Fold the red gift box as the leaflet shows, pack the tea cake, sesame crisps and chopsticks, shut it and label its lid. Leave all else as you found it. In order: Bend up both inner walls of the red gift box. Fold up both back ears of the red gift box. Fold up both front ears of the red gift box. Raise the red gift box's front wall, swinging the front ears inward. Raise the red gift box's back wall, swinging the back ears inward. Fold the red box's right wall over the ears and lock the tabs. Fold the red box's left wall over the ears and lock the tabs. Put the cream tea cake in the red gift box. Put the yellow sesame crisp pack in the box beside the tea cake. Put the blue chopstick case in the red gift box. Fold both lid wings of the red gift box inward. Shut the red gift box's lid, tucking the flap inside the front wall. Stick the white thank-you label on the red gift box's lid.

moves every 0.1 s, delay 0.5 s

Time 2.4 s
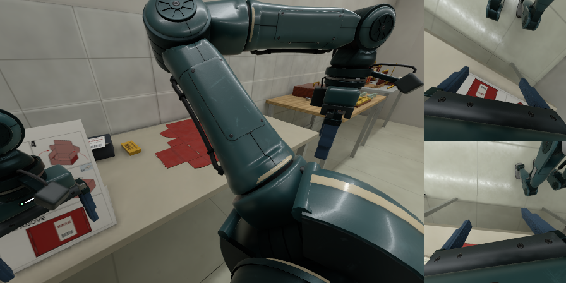C528 R563546334500600501445501417110e489495323 L433574297499600500445500417110e403531228 E443528

hold
R500498500 L500498500
R500494500e500494500 L500494500e500494500
R500488500e500487500 L500488500e500487500
R500482500e500481500 L500482500e500482500
R500478500e500479500 L500478500e500479500
R500472500e500477499 L500473500e501476500
R500475500e500478499 L500475500e501477500
R500478500e500479500 L500478500e500479500
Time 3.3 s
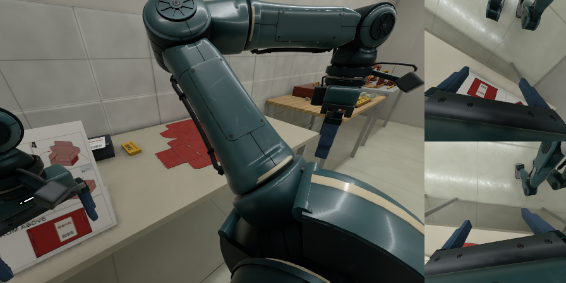C528 R563546334500600501445501417110e489495322 L433574297499600500445500417110e403530228 E443528

R500480500e500479501 L500480500e500479500
R500479500e500478501 L500478500e500478500
R500479500e500478500 L500478500e500478500
R500478500e500478500 L500478500e500478500
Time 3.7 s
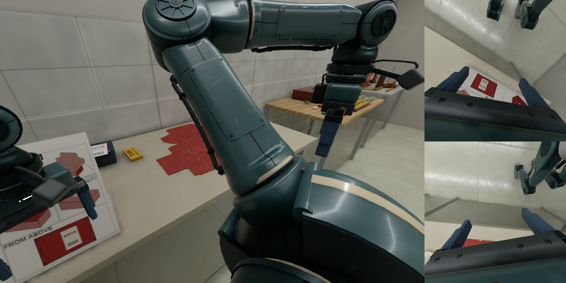C528 R563544334500600501445501417110e489495322 L433573297499600501445500417110e404530228 E443528

R500478500e500478500 L500479500e500478500
R500477500e500477500 L500477500e500477500
R500478500e500477500 L500478500e500478500
R500479500e500478500 L500479500e500478500
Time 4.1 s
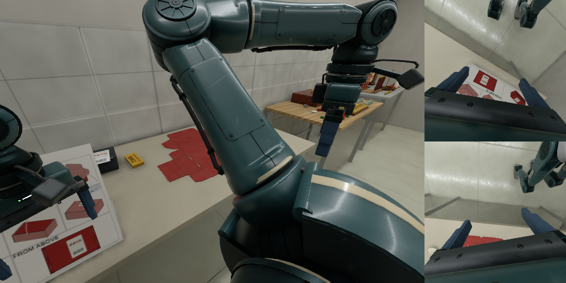C528 R563545334500600501445501417110e489495322 L433573297499600500445500417110e404530228 E443528

R500478500e500478500 L500478500e500478500
R500477500e500478500 L500477500e500478500
R500478500e500478500 L500478500e500478500
R500482500e500479501 L500482500e500480500
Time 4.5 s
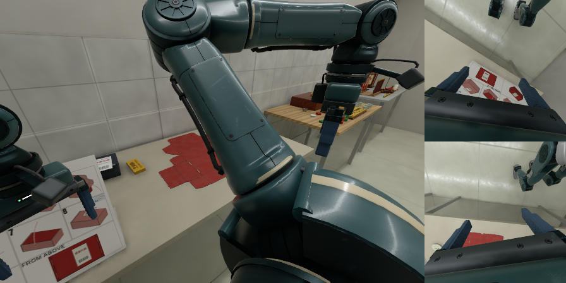C528 R563545334500600501445501417110e489495322 L433573297499600500445500417110e404530228 E443528

R500488500e500482501 L500487500e499484500
R500494500e500490501 L500494500e499491500
hold
hold
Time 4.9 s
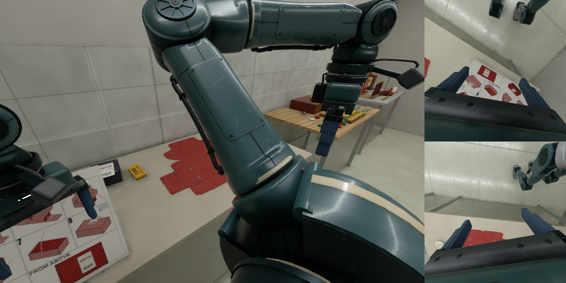C528 R563545334500600501445501417110e489495322 L433573297499600500445500417110e404530228 E443528

hold
hold
hold
hold
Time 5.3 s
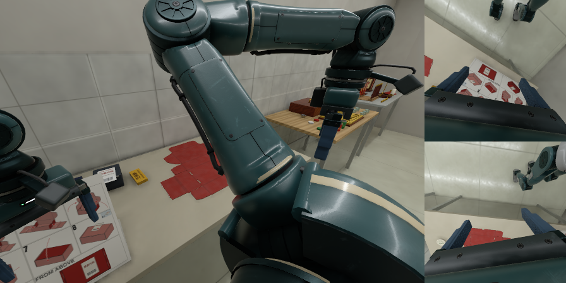C528 R563547334500600501445501417110e489495323 L433575297499600500445500417110e403531228 E443528

B501497499
B502494498
B502492497
B503490497
B504487496
B504484495
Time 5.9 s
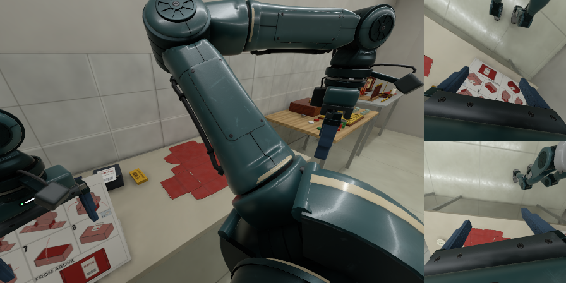C528 R563546334500600501445501417110e489495323 L433575297499600501445500417110e404531228 E443528

B505481493
B506479493
B506478492
B507476492
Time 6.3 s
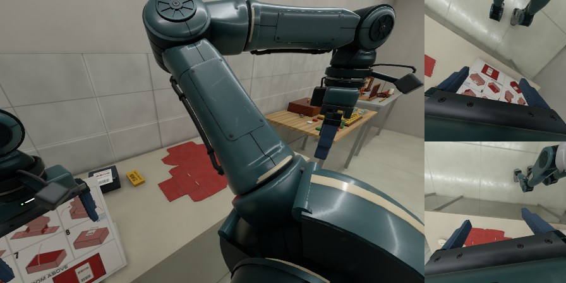C528 R563546334500600501445501417110e489495323 L433575297499600501445500417110e403531228 E443528

B508473491
B508471490
B508469490
B509468489
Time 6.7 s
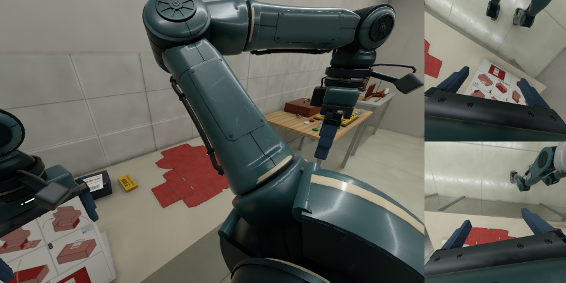C528 R563546334500600501445501417110e489495323 L433575297499600500445500417110e403531228 E443528

B510466489
B510465488
B510463488
B510462487
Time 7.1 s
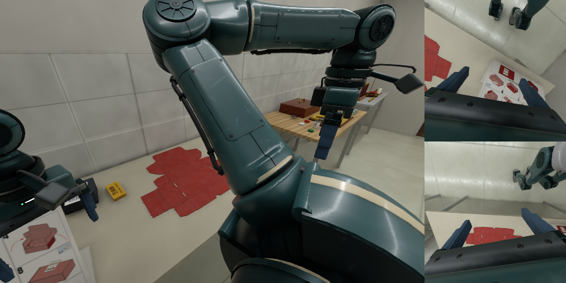C528 R563546334500600501445501417110e489495322 L433575297499600500445500417110e403531227 E443528

B510461487
B511460486
B511459486
B511459486
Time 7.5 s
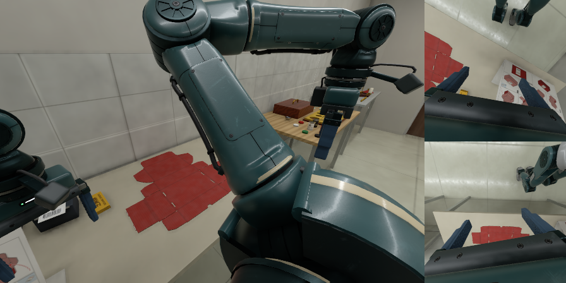C528 R563546334500600501445501417110e489495323 L433575297499600500445500417110e404531228 E443528

B511459486
B512458486
B512458486
B511459486
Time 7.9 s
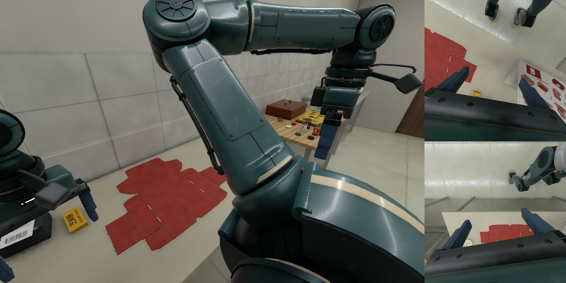C528 R563546334500600501445501417110e489495323 L433575297499600500445500417110e404531228 E443528

B511459486
B511459487
B511460487
B511461487
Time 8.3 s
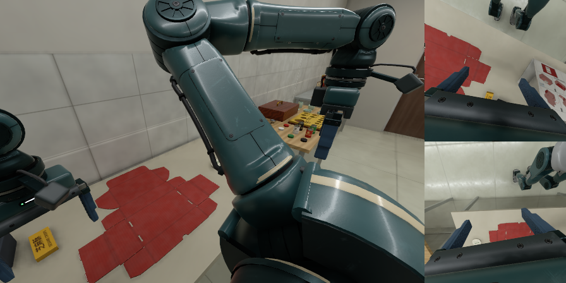C528 R563546334500600501445501417110e489495322 L433575297499600500445500417110e403531227 E443528

B511461487
B510463487
B509464488
B509465488
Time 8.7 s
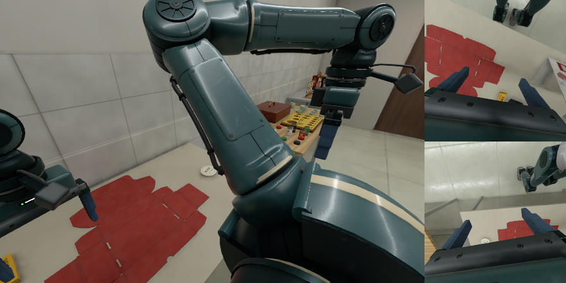C528 R563546334500600501445501417110e489495322 L433575297499600500445500417110e403531227 E443528

B509467489
B509468489
B509470490
B508472490
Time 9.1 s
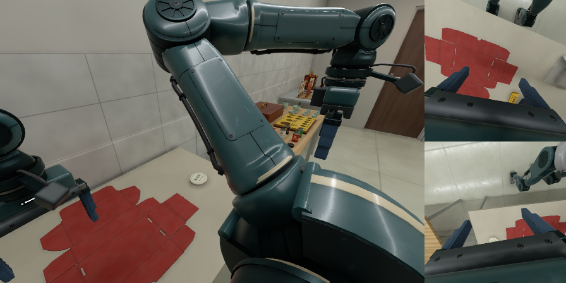C528 R563546334500600501445501417110e489495323 L433575297499600500445500417110e404531228 E443528

B507474491
B507476492
B506478493
B505481494
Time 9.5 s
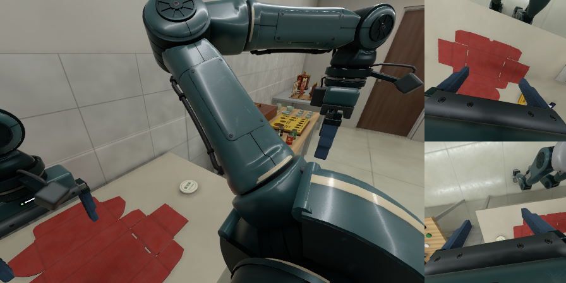C528 R563546334500600501445501417110e489495322 L433575297499600500445500417110e403531228 E443528

B505483494
B504486495
R500500500 B503488496
B503490497
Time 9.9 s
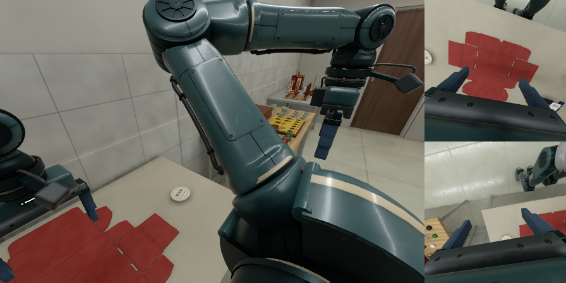C528 R563546334500600501445501417110e489495322 L433575297499600500445500417110e403531228 E443528

B502493498
B501496498
hold
hold
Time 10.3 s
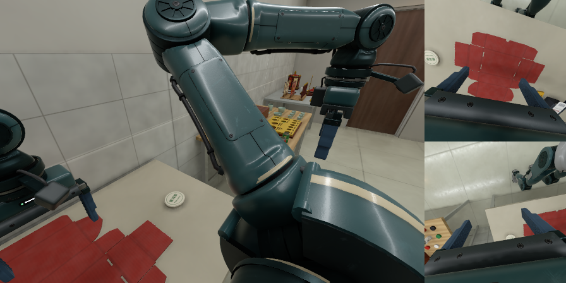C528 R563546334500600501445501417110e489495322 L433575297499600500445500417110e404531227 E443528

hold
hold
hold
E502501
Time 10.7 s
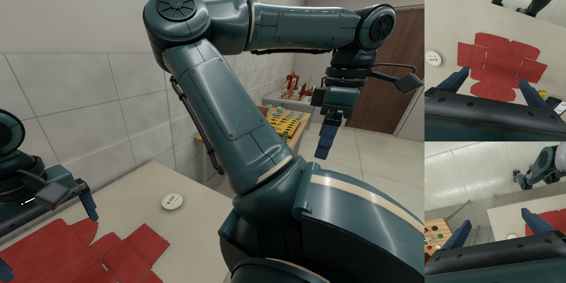C528 R563546334500600501445501417110e489495323 L433575297499600500445500417110e403531228 E443528

E517506
E544516
E579528
E610540
E633548
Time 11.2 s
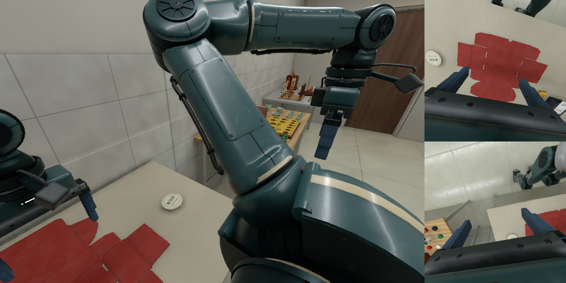C528 R564546334500600501445501417110e489495323 L433575297499600500445500417110e403531228 E443528

E641551
E635548
E614541
E581529
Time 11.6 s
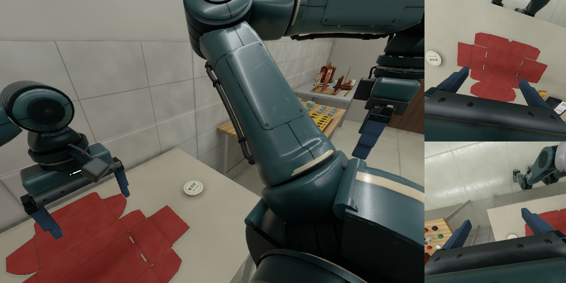C534 R589544315501600501425501434110e514493323 L453572313500600501425500434110e407529253 E458533

hold
hold
hold
hold
